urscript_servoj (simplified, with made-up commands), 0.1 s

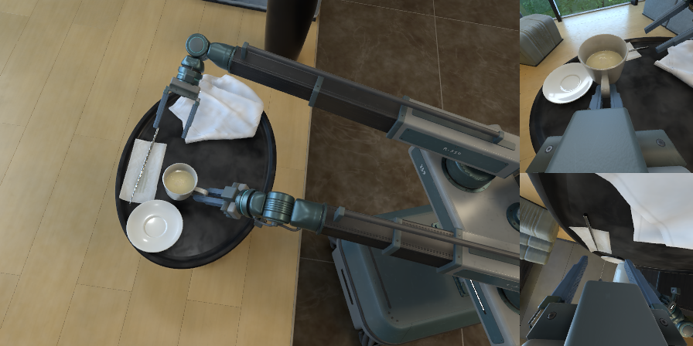R joints 33 207 213 58 -89 78, 852 -451 724, 48 70 -53, -87 45 -18, 70. L joints -26 115 141 15 -33 -18, 804 -239 726, 69 -50 -52, -58 -81 0, 12. Torso joints 363. Camera 850 186 1745, -19 -40 -90, -97 23 10
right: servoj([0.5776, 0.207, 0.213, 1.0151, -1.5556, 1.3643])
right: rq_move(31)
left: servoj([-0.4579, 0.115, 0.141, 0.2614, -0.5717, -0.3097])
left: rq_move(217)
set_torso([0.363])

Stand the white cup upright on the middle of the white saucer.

left: servoj([-0.4431, 0.116, 0.141, 0.2871, -0.5688, -0.3391])
left: rq_move(254)
